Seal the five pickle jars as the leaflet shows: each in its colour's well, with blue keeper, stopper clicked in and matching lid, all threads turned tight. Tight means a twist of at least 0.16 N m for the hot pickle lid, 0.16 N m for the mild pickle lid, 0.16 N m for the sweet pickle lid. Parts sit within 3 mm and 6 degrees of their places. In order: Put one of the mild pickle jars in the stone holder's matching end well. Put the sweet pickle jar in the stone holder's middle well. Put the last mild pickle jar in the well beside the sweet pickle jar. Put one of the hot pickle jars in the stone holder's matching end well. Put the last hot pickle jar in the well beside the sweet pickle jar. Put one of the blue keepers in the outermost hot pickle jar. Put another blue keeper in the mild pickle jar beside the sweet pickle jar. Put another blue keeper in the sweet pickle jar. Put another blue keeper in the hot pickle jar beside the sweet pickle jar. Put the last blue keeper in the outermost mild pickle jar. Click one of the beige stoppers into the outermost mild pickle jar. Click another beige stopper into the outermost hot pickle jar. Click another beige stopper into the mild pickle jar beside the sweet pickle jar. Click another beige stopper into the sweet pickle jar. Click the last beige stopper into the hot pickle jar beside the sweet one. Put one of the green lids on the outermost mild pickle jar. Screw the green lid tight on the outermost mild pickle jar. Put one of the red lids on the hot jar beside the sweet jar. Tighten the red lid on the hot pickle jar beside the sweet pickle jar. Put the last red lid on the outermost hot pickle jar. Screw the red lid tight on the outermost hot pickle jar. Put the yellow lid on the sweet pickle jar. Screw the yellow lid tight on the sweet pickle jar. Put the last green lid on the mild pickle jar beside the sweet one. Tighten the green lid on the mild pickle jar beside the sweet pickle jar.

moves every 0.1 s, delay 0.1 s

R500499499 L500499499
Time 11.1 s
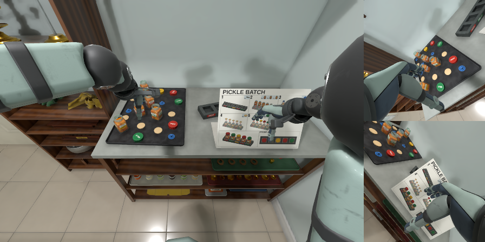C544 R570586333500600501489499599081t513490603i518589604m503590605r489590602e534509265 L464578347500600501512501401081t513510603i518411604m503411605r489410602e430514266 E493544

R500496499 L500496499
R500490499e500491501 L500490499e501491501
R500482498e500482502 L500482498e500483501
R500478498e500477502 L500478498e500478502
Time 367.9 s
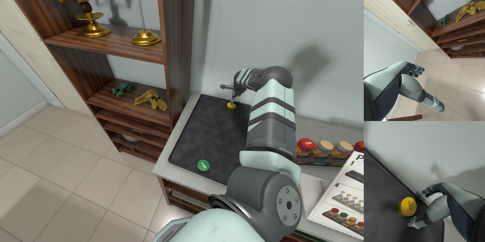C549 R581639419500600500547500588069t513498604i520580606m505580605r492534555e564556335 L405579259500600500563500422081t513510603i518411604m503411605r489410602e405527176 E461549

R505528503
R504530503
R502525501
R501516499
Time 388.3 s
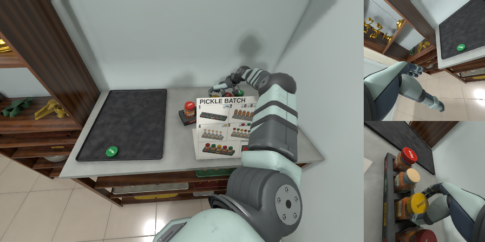C549 R551631411500600500412500548050t513508604i520571605m505571605r492534554e569560334 L405579259500600500563500422081t513510603i518411604m503411605r489410602e405527176 E461549

R499498499500513500500t501524496i499487499m500486498
R499498499500526500500r500500498
R499498499500539500500r500500498
R500498499500547500500r500500498e493464488
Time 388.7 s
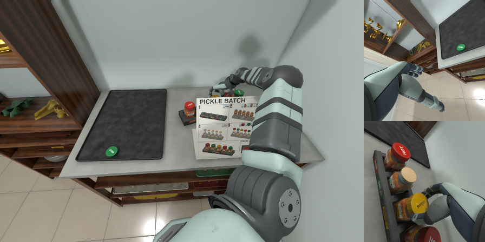C549 R551631411500600500427500568049t512509605i520570605m505570605r492534552e568554333 L405579259500600500563500422081t513510603i518411604m503411605r489410602e405527176 E461549

R500498499500551499500
R500498499500551499500r500500498
R500498499500551499500
R500498499500552499500
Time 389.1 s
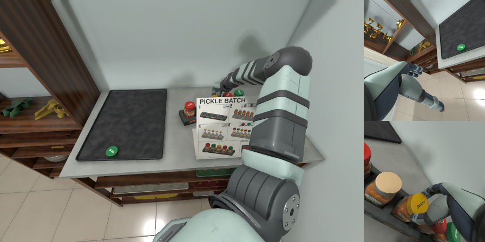C549 R552631411500600500490500600049t512509605i520570605m505570605r492534549e564541330 L405579259500600500563500422081t513510603i518411604m503411605r489410602e405527176 E461549

R500498499500552499500r500501498
R501498499500552499500
R501498499500552500500
R502498498500551500500
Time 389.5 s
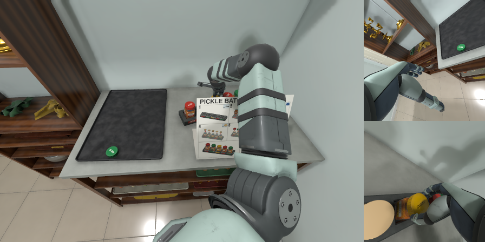C549 R552630412500600500560500580049t511508605i521569605m506570605r492535547e548541334 L405579259500600500563500422081t513510603i518411604m503411605r489410602e405527176 E461549

R502498498500545499500t506525496i498490499r500501500
R502498497500538499500
R502498496500522500500t510525496
hold
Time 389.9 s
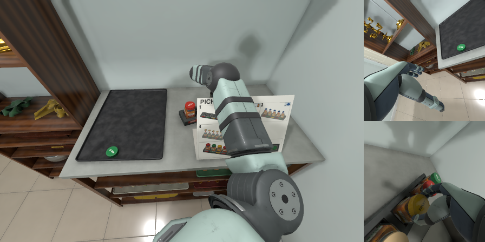C549 R551630412501600501594499535048t507509604i521568605m507571606r492536547e531555338 L405579259500600500563500422081t513510603i518411604m503411605r489410602e406527175 E461549

R503498494499503500500t514524496m497484497
hold
Rt515525496
R503498494499501500500
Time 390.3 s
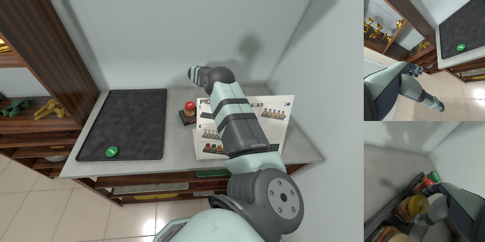C549 R551630412501600500595499533048t507509604i522568605m508571606r492536547e528558339 L405579258500600500563500422081t513510603i518411604m503411605r489410602e405527175 E461549

R503498494499497500500t516525495i496491499m497484496
R503497495500492501500
R503496495500489501500
R502496496500488500500
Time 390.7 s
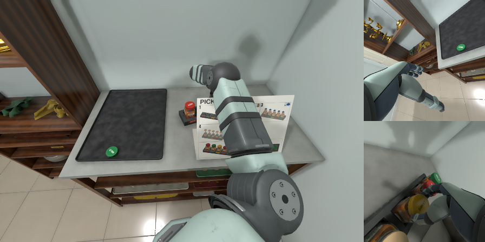C549 R551630412500600500591500541048t511509605i521568605m507571605r492536547e531555338 L405579259500600500563500422081t513510603i518411604m503411605r489410602e405527175 E461549

R502495496500488500500
R501494497500487500500i497489499m498486497
R501494498500487500500
R501493498500488500500t504524495
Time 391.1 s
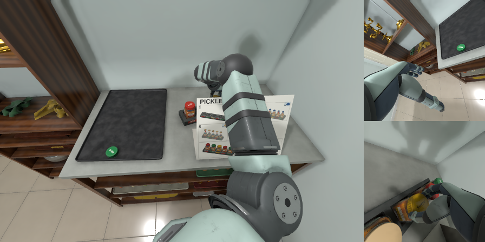C549 R551630411500600499582500558048t518509605i519570606m505570605r492536547e536548336 L405579259500600500563500422081t513510603i518411604m503411605r489410602e405527175 E461549

R500491498501492500500
R500490498t498524496i500489499m500488498
R500490499
R500491498t496524495m501489497
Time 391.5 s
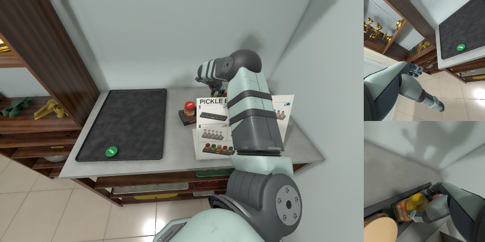C549 R551629411500600500576500565047t521509605i519569606m503569606r492536547e540545335 L405579259500600500563500422081t513510603i518411604m503411605r489410602e405527175 E461549

Rt496523496m501488497
R500500498
R500504499t496523496
R500507499
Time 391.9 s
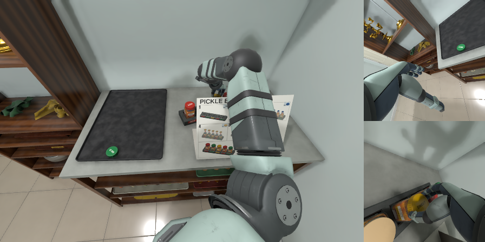C549 R552628412500600500576500565047t518510605i519569606m504570606r492536547e540545336 L405579259500600500563500422081t513510603i518411604m503411605r489410602e405527176 E461549

R500505498t496523496
R500499498
hold
hold
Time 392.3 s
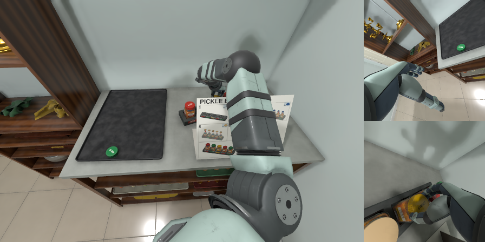C549 R552630412500600500576500565048t515509605i519569606m504570606r492536547e540546336 L405579259500600500563500422081t513510603i518411604m503411605r489410602e405527176 E461549

hold
hold
R500499498t499512499i500495500m501493499
Rt501500500i500500501m500499500
R500499498t500499500i500501500m500501500
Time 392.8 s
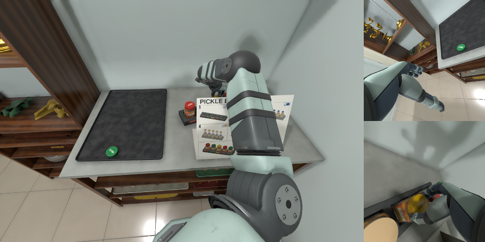C549 R552630412500600500576500565049t514508605i520569606m504570606r492536547e540546336 L405579259500600500563500422081t513510603i518411604m503411605r489410602e405527176 E461549

hold
R500498498t499500500i500501500m500501500
R500495499i500501500m500501500
R500485499t500496500i500505500m500505500
R498474498t499492499i500509499m500508499r500499504
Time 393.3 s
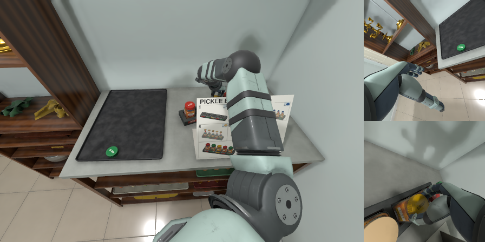C549 R551630412500600500576500565053t514506605i520572606m504572606r492536547e540546336 L405579259500600500563500422081t513510603i518411604m503411605r489410602e405527176 E461549

R488467495500497500500t499491499i500509499
R477466491500493500500t499495500i500504500m501504500r500499505
R465477488500488500500t499499500m501501500r500499504
R457490486500484500500i500499500r500499504
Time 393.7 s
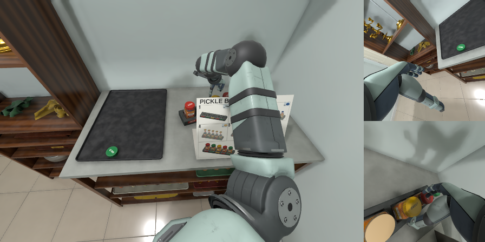C549 R547618410500600500573500568069t513498604i520580605m504580605r492534551e539538332 L405579259500600500563500422081t513510603i518411604m503411605r489410602e405527176 E461549

R454498485500481500500
R453499485500480500500
R455499485500480500500
R454499484500480500500
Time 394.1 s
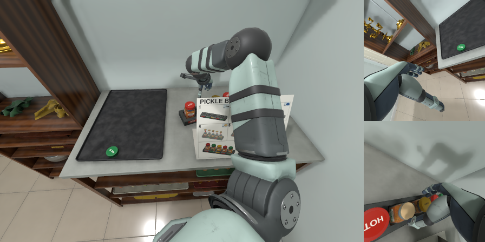C549 R528616405501600500553499585068t513499604i520579605m505580605r492533555e536531328 L405579259500600500563500422081t513510603i518411604m503411605r489410602e405527176 E461549

R455499484500480501500
R455500485500481501500
R455501484500481500500
R456502482500481500500e490499498
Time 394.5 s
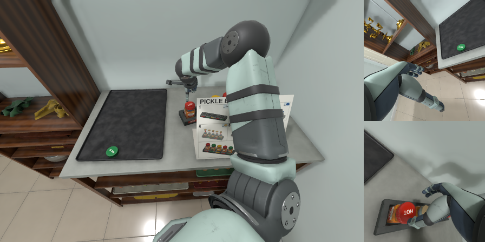C549 R509616399500600500527500596068t513499604i520579605m505580605r492534555e532528325 L405579259500600501563500422081t513510603i518411604m503411605r489410602e405527176 E461549

R456502481499480500500
R457503480500480501500
R458504479500481501500
R458505477500481500500
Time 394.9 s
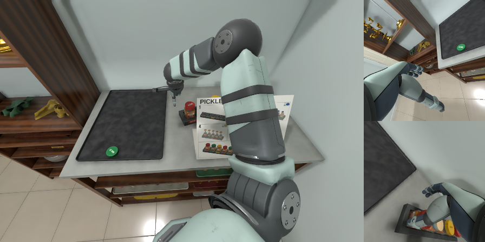C549 R491617392501600500499500600068t513499604i520579605m505580605r492534555e528527324 L405579259500600501563500422081t513510603i518411604m503411605r489410602e405527176 E461549

R458505476500480500500
R459506475500480501500
R461507475500481501500
R462508473500481500500
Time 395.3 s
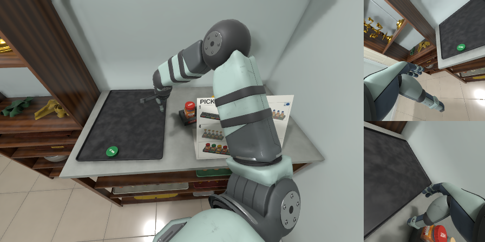C549 R473620382500600500471500596068t513499604i520579605m505580605r492534555e522527322 L405579259500600501563500422081t513510603i518411604m503411605r489410602e405527176 E461549

R462509472500480500500
R463510471500480501500
R464511470499480501500
R465511469499481500500
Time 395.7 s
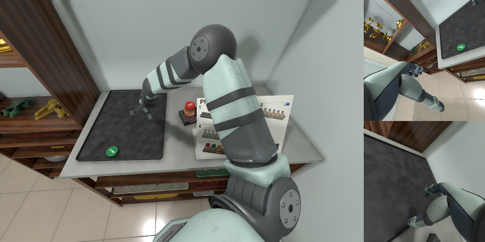C549 R457624371500600501446500584068t513499604i520579605m505580605r492534555e516529321 L405579259500600501563500422081t513510603i518411604m503411605r489410602e405527176 E461549

R466511469500481500500
R466511469500480501500
R467512469500480501500
R467513468500481501500
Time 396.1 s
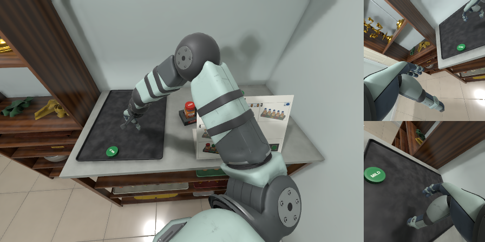C549 R442629359501600500424500565068t513499604i520579605m505580605r492534555e508532320 L405579259500600501563500422081t513510603i518411604m503411605r489410602e406527176 E461549

R467513468500481500500
R467512468500481500500
R468511470500481501500
R471510473500483501500
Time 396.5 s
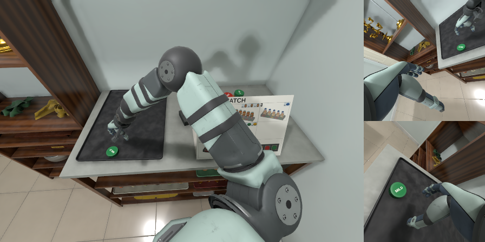C549 R427634345501600500409501542068t513499604i520579605m505580605r492534555e499538318 L405579259500600501563500422081t513510603i518411604m503411605r489410602e406527176 E461549

R477508478500486501500
R485506484500490500500
R493503492
hold
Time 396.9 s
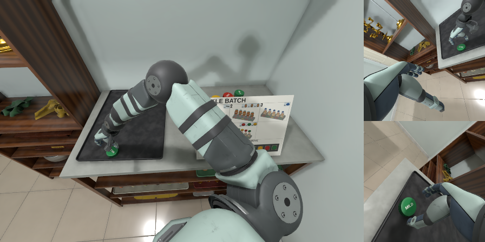C549 R417638336500600501403500522068t513499604i520579605m505580605r492534555e493543316 L405579259500600501563500422081t513510603i518411604m503411605r489410602e406527176 E461549

hold
hold
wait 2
R503500501
R504500501
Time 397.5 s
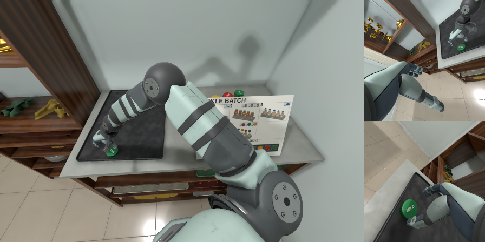C549 R416638336500600501402500521068t513499604i520579605m505580605r492534555e492544316 L405579259500600501563500422081t513510603i518411604m503411605r489410602e406527176 E461549

hold
hold
hold
R500509503
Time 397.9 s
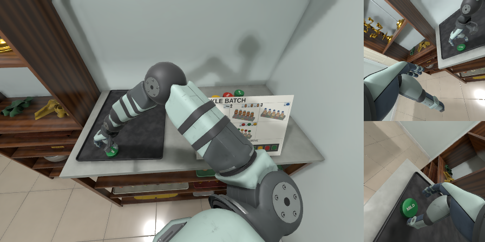C549 R417639336500600501402500521068t513499604i520579605m505580605r492534555e493544316 L405579259500600501563500422081t513510603i518411604m503411605r489410602e406527176 E461549

R498520505
R498529505
R499531505
R500526503500500501500
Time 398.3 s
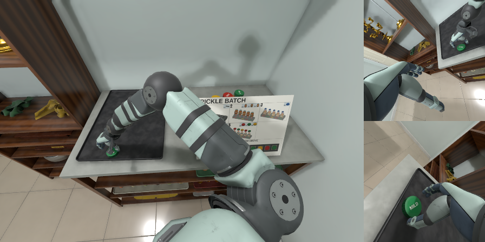C549 R416647338501600500402501521068t513499604i520579605m505580605r492534555e491550318 L405579259500600501563500422081t513510603i518411604m503411605r489410602e406527176 E461549

R501517501
R501508499
R502503499
R501500500
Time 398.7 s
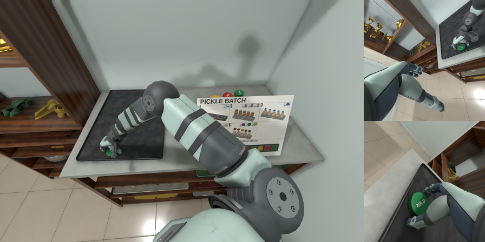C549 R416654338500600500402500521068t513499604i520579605m505580605r492534555e489557319 L405579259500600501563500422081t513510603i518411604m503411605r489410602e406527176 E461549

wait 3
Rt500505500i500496500m500496500
Rt500506500i500495500m500495500
Rt500506500i500495500m500495500
Rt500506500i500495500m500495500
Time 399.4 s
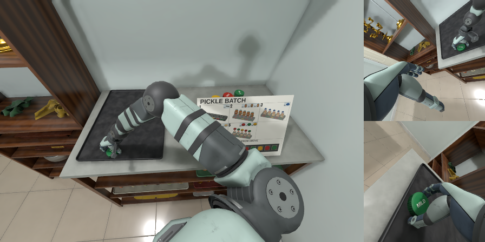C549 R416654338500600500402500521062t513502604i520576605m505577605r492534555e489557319 L405579259500600501563500422081t513510603i518411604m503411605r489410602e406527176 E461549

Rt500506500i500495500m500495500
Rt500505500i500495500m500495500
Rt500501500i500499500m500495500
Rt500504500i500498500m500499500
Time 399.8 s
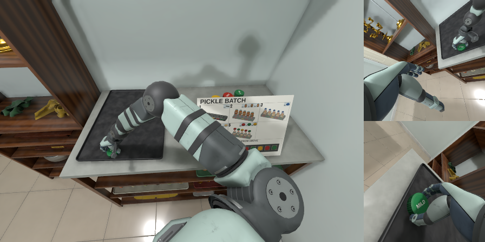C549 R416654338500600500402500521052t513507604i520571605m505571605r492534555e489557319 L405579259500600501563500422081t513510603i518411604m503411605r489410602e406527176 E461549

Rt500511500i500495500m500497500r500501498
Rt501518499i499492500m500494499r500500497
R502496500t501519498i499491500m500492499
R502491499i499490499m500491498r500500498e504497503
R503483501500499500500r500500498e507491503
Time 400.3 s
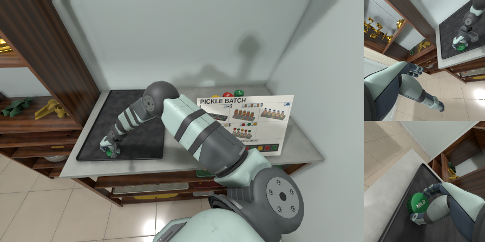C549 R416654338500600500402500521049t513509605i520571605m505571605r492534553e489556319 L405579259500600501563500422081t513510603i518411604m503411605r489410602e406527176 E461549

R507476505500498500500r500500498e509484502
R515472512500496500500r500500498
R526472519500492500500
R534472526500489500500r500500498
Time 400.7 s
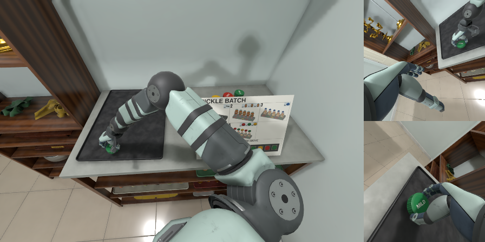C549 R418645341500600501402500519049t513509605i520571605m505571605r492534550e493550320 L405579259500600501563500422081t513510603i518411604m503411605r489410602e406527176 E461549

R536472529499488500500
R536473529499488500500
R536473529500488500500r500501499
R536472529500488500500
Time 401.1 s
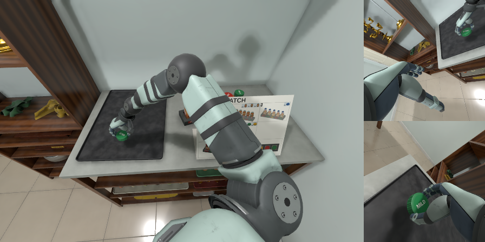C549 R432634351500600500400500503049t513509605i520571605m505571605r492534549e506542325 L405579259500600501563500422081t513510603i518411604m503411605r489410602e405527176 E461549

R535472528500488500500
R535472528500488500500
R536472528500488500500r500501499
R534474527500489500500
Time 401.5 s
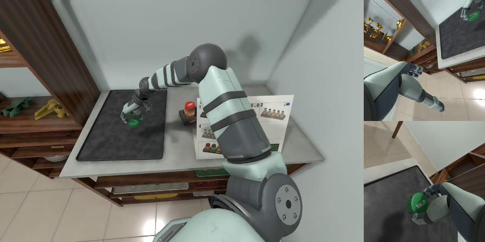C549 R446623363500600500401500485049t513509605i520571605m505571605r492535548e517539329 L405579259500600501563500422081t513510603i518411604m503411605r489410602e405527176 E461549

R530477524500491500500
R523483517500493500500
R516488512500495500500
R509492507500497500500
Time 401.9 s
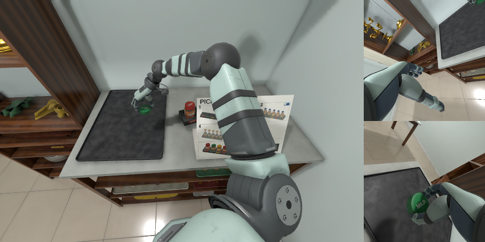C549 R459613373500600501404500472049t513509605i520571605m505571605r492536547e525540332 L405579259500600501563500422081t513510603i518411604m503411605r489410602e405527176 E461549

R504496502
hold
hold
hold
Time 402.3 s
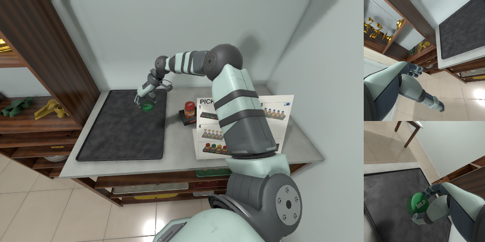C549 R461612375500600500405500469049t513509605i520571605m505571605r492536547e526541333 L405579259500600501563500422081t513510603i518411604m503411605r489410602e405527176 E461549

hold
hold
R500499498
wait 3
B499497500
B497489500
